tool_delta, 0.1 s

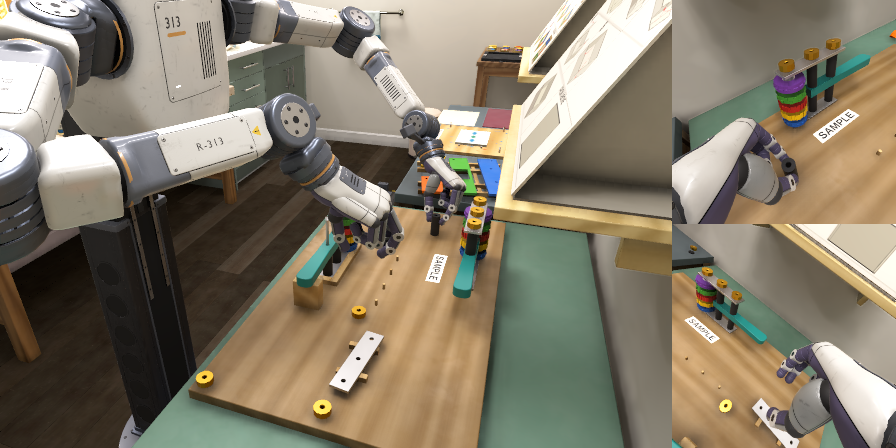R 38 368 634, 2 99 16, 99 0 -14, 41, tips 15 19 124, 23 74 125, 6 75 126, -10 40 66, -21 39 60. L 225 505 989, -25 90 -34, -81 0 59, 5, tips 16 -32 124, 16 -60 125, 7 -44 65, -10 -41 58, -21 -40 52. Base. Camera 567, 0 46 89, 100 1 0

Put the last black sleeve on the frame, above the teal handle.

R486500500499496509503t500498500i500501500m500501500r500500500l500500500 L508500486500500500495t500488497i502511496m500500497r499499498l500499499 B500500500
